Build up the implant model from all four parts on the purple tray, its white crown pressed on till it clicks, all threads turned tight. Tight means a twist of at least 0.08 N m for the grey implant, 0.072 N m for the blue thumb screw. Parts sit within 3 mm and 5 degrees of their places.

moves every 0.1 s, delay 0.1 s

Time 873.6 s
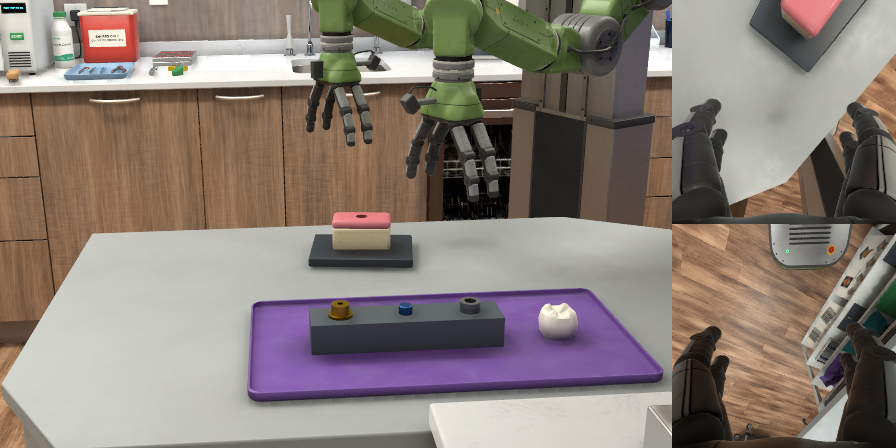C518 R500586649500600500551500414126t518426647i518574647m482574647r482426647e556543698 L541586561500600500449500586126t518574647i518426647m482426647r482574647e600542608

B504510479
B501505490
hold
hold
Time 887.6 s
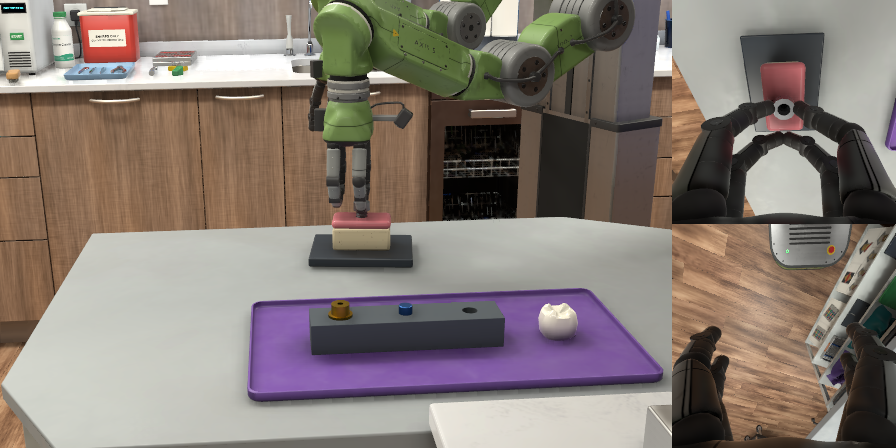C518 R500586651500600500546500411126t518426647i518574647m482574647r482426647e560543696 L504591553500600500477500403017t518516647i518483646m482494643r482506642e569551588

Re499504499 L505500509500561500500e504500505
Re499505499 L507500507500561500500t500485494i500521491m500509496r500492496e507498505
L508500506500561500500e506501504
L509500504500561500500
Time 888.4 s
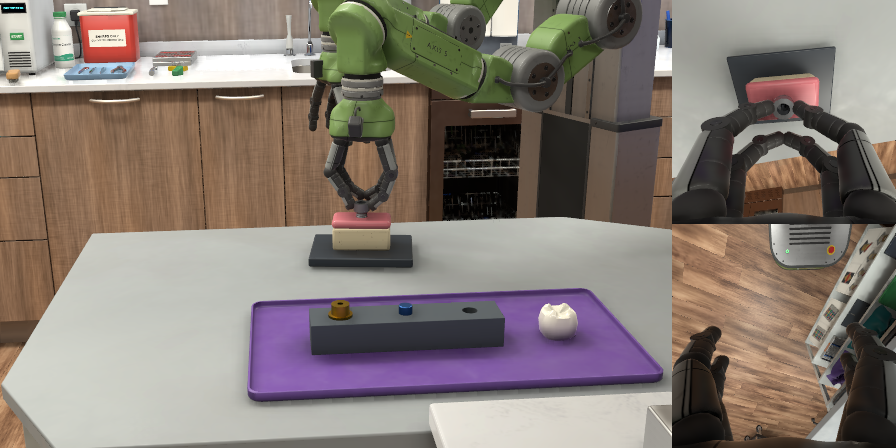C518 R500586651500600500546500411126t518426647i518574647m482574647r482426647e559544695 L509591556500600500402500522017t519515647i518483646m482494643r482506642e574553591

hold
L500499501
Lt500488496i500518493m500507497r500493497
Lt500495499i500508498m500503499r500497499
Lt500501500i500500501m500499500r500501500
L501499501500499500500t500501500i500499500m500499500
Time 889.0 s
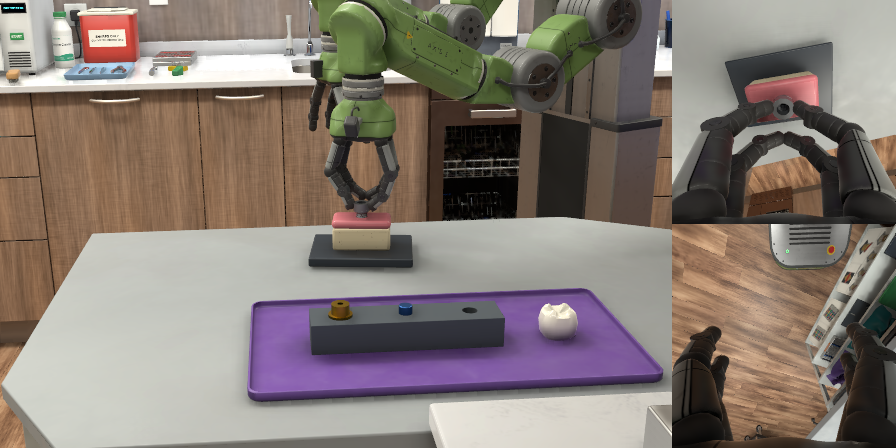C518 R500586651500600500546500411126t518426647i518574647m482574647r482426647e560544696 L509591556500600500403500525018t519516647i518482647m482494643r482506643e574554591

Lt500502500i500499500m500498500r500502500
L499500501500490500500t500502500i500498499m500498500r500502500
L498500501500478500500t500504499i500496499m500495500r500505500
L496499501500462500500t500505499i500495499m500489502r500510502
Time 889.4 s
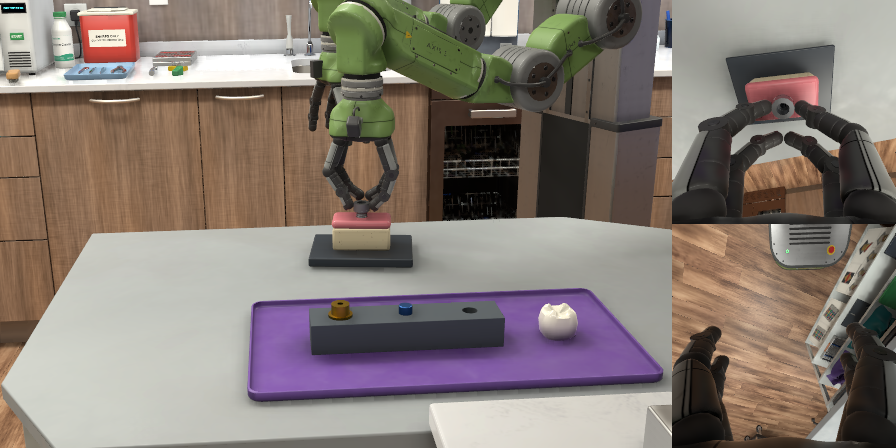C518 R500586651500600500546500411126t518426647i518574647m482574647r482426647e559544695 L509591556500600500401500515023t519518647i518479647m482491643r482509643e574553591

L494499500500449500500t500504500i500497500m500489503r500511503
L493499497500441500500i500500501m500491502r500509502
L493499495500440500500i500501500m500495501r500506501
L494499494500439500500i500501500m500497501r500504501
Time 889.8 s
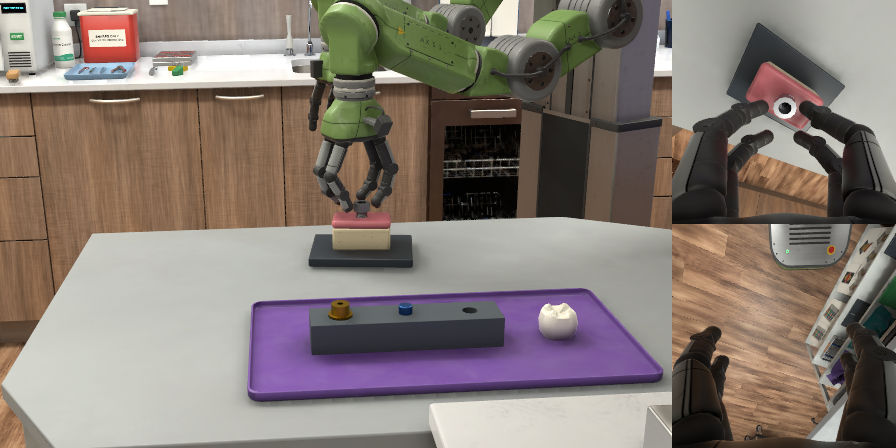C518 R500586651500600500546500411126t518426647i518574647m482574647r482426647e560544696 L506591556500600500417500444031t519523647i518476647m482480646r482520645e572549590

L496499493499439500500m500498501r500502501
L498499492499439500500
L500499491500440500500e498494496
Re499501500 L502499491500440501500e499494496
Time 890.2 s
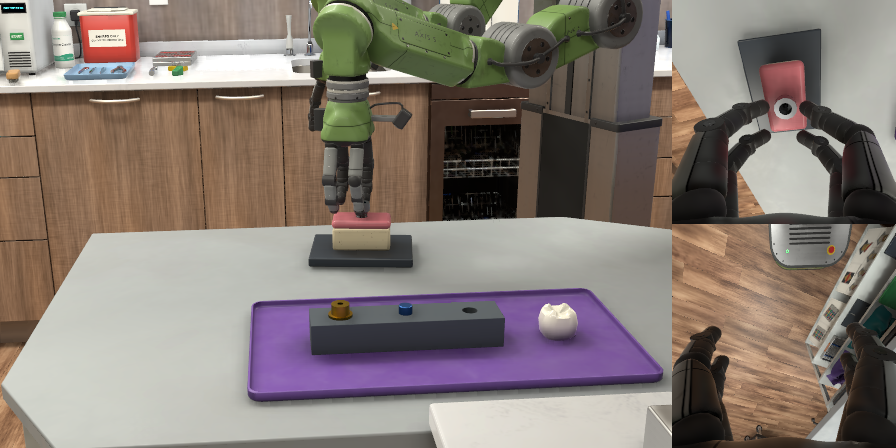C518 R500586651500600500546500411126t518426647i518574647m482574647r482426647e560544696 L504591553501600500490500401030t519523647i518477647m482478647r482523646e570544589

L503500492500439500500
L505499493500439500500
L507500494499439500500
L509499495499440500500
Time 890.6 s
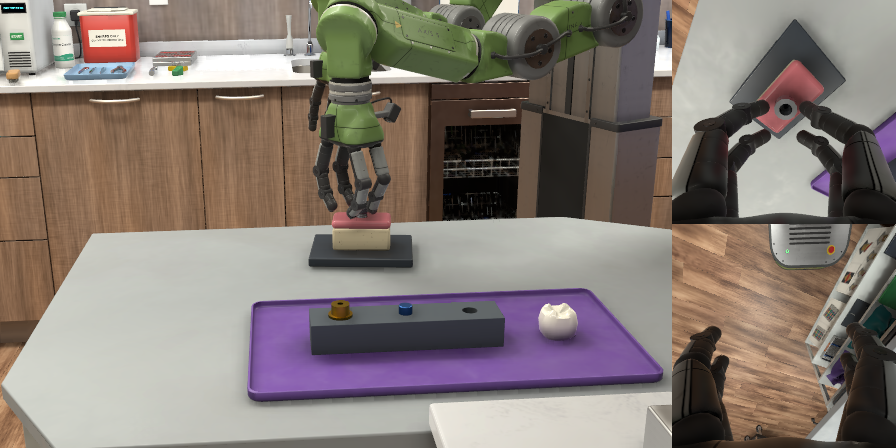C518 R500586651500600500546500411126t518426647i518574647m482574647r482426647e559544695 L505591549500600500570500429030t519523647i518477647m482478647r482523646e571540587

L510499497500440500500
L510499499500439500500
L510500501500439500500e507497503
L509499503500440500500e507502504
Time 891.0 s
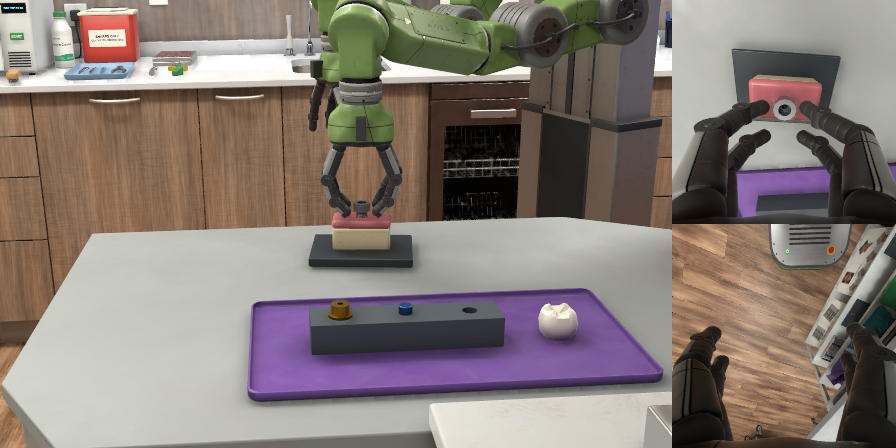C518 R500586651500600500546500411126t518426647i518574647m482574647r482426647e559544695 L509591548500600500600500509030t519523647i518477647m482478647r482523646e574536588

L509499505500440500500e507504504
L508499507500439500500e506504505
L506500508500439500500e505505505
L504499509500439500500e504504504
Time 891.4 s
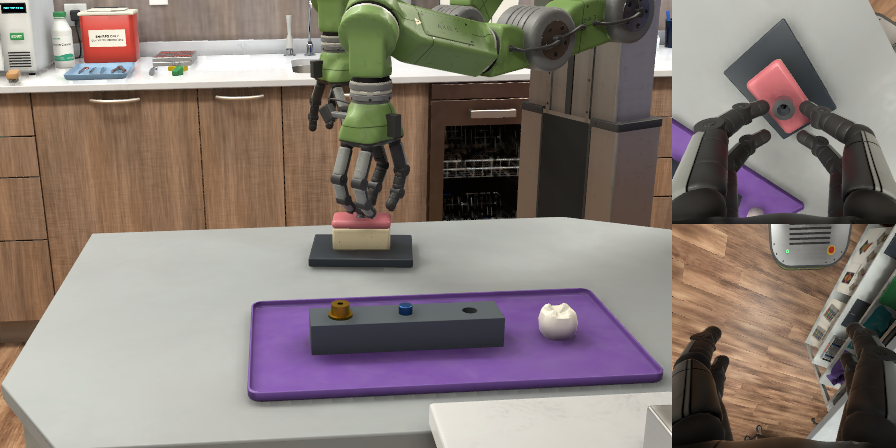C518 R500586651500600500546500411126t518426647i518574647m482574647r482426647e559544695 L512591550500600500557500582030t519523647i518477647m482478647r482523646e577537590

Re500497500 L503499510500439500500e503503504
L500499510500439500500e502502504
L499500509500440500500e500501503
L498500507500449500500e499502501
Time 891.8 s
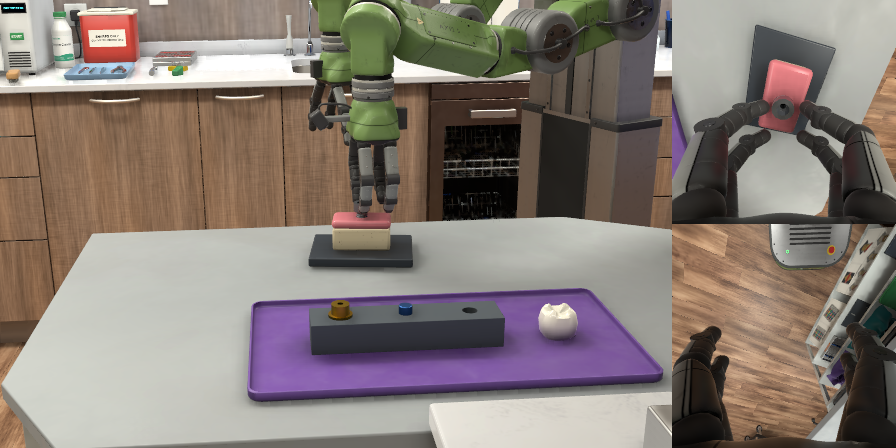C518 R500586651500600500546500411126t518426647i518574647m482574647r482426647e559544695 L512591553500600500473500596030t519523647i518477647m482478647r482523646e579539592

L498499506500461500500e499500501
L499499504500478500500
L500499502500492500500
hold
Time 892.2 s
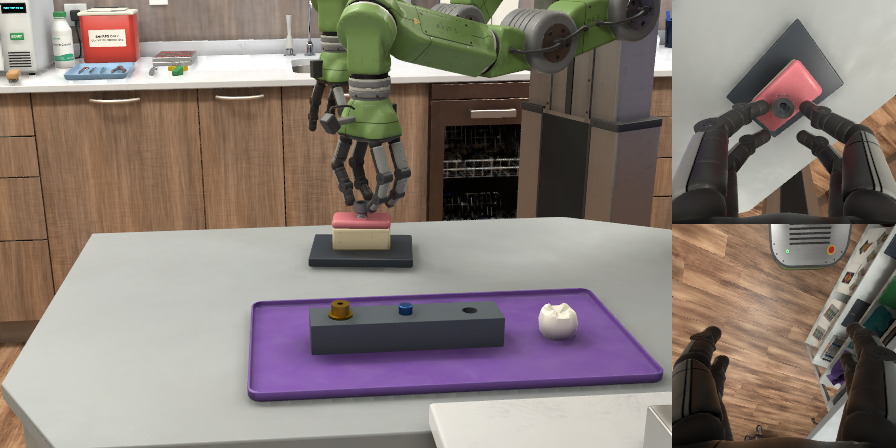C518 R500586651500600500546500411126t518426647i518574647m482574647r482426647e560544696 L512591555500600500432500574030t519523647i518477647m482478647r482523646e578539592

hold
L501499500500500500500
Lt500498500i500502500m500502500r500499500
Lt500494500i500507500m500505500r500493500
Li500505500m500505500r500490500
L501499501500499500500t500494500i500505500m500505500r500495500
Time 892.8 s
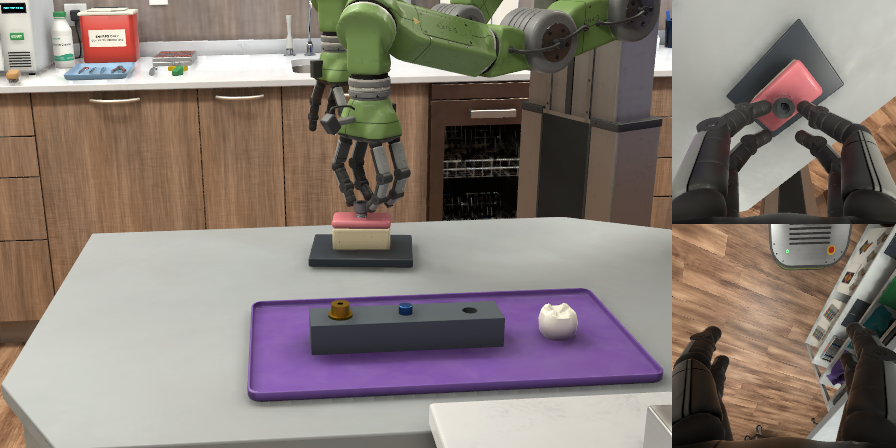C518 R500586651500600500546500411126t518426647i518574647m482574647r482426647e560544696 L512591555500600500432500573023t519519647i518480647m482480647r482519647e578539592

Lt500495500i500500499m500505500r500496500
Lt500497499i500504499m500503499r500497499
L501500500t500492496i500514495m500510495r500489495
L502500499500510500500t500487494i500522491m500517492r500481492
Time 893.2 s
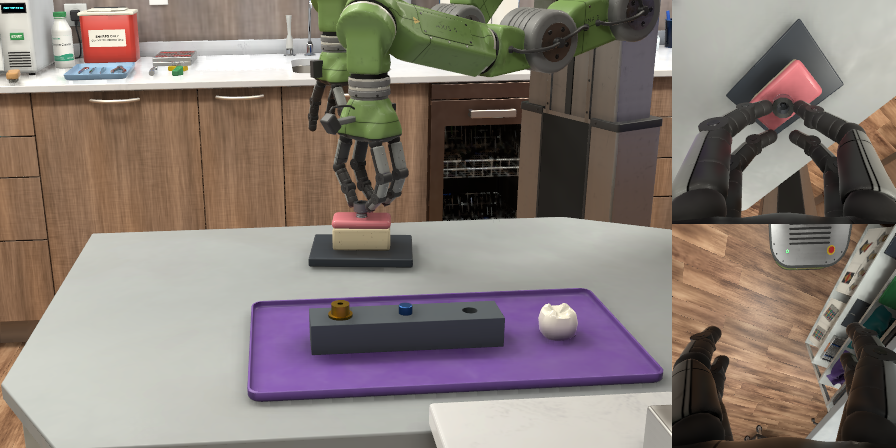C518 R500586651500600500546500411126t518426647i518574647m482574647r482426647e560544696 L512591555500600500431500573019t519516647i518481647m482486646r482513646e578539592

L503500498500523501500t500484493i500524489m500518491r500482491
L503499495500538501500i500524490m500513494r500487494
L503499493500550500500t500484493
Re500499500 L502499492500557500500e496511495
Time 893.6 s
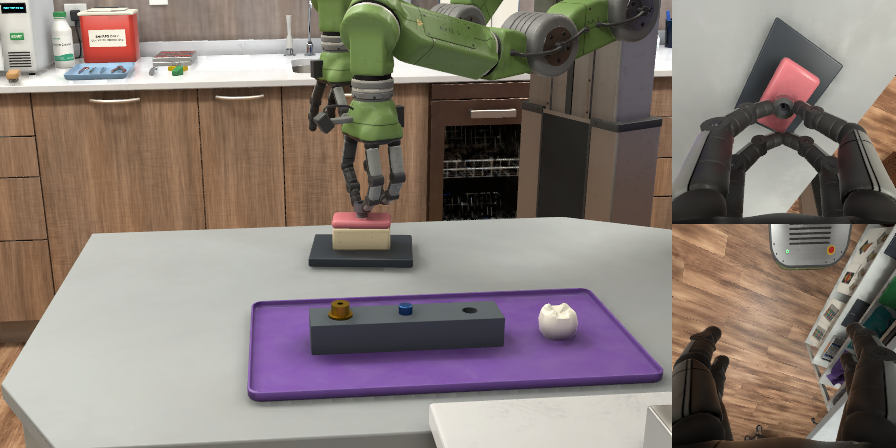C518 R500586651500600500546500411126t518426647i518574647m482574647r482426647e560544696 L513591554500600500465500594017t519516646i518483646m482493642r482504642e579540592

L500499492500559500500
L498499492500559500500
L496499492500559500500
L495500494500559501500
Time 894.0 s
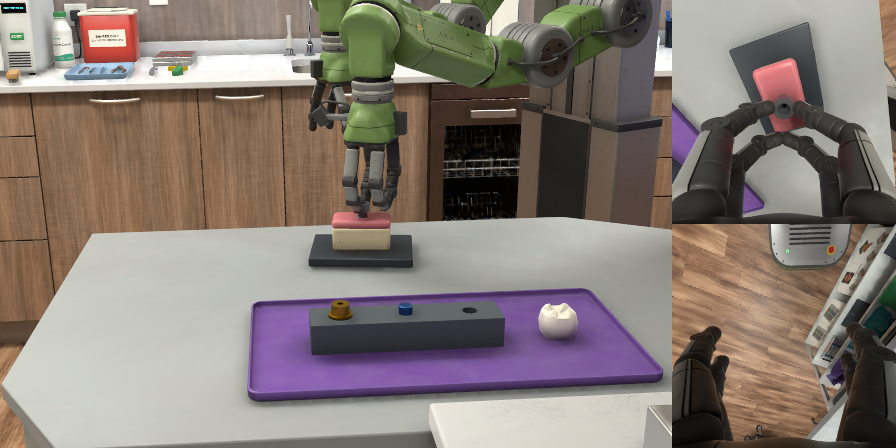C518 R500586651500600500546500411126t518426647i518574647m482574647r482426647e560544695 L512591550500600500547500588016t519516646i518483646m482493642r482504642e577544590

L493499495500559501500
L492499497500559500500
L491500499500559500500
L491499501500559500500
